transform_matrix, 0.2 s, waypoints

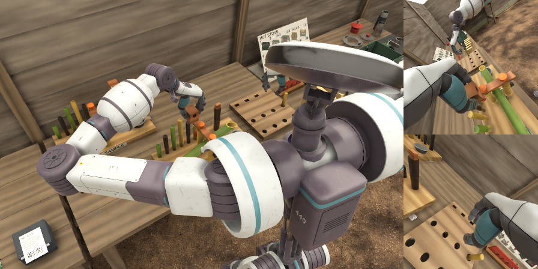R 645 -379 964, 0 -1 -100, 91 42 0, 41, tips 21 27 153, 30 89 154, 6 89 155. L 551 94 1073, -2 0 -100, -18 98 0, 38, tips 21 -28 153, 30 -86 155, 6 -87 154. Base. Camera -297 423 1985, 60 -26 -76, -39 -92 1
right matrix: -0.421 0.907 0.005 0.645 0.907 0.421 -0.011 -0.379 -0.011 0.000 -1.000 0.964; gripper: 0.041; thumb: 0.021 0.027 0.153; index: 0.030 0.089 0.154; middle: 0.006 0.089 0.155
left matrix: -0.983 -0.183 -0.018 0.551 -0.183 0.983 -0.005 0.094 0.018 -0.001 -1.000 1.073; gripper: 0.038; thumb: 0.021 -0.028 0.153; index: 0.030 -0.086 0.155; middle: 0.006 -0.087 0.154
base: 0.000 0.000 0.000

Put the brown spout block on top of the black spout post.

right matrix: -0.427 0.904 0.007 0.647 0.904 0.427 -0.008 -0.436 -0.010 0.003 -1.000 0.950; middle: 0.006 0.088 0.155
left matrix: -0.986 -0.166 -0.012 0.576 -0.166 0.986 -0.011 0.043 0.014 -0.009 -1.000 1.072; gripper: 0.024; thumb: 0.024 -0.054 0.146; index: 0.030 -0.069 0.150; middle: 0.007 -0.077 0.151
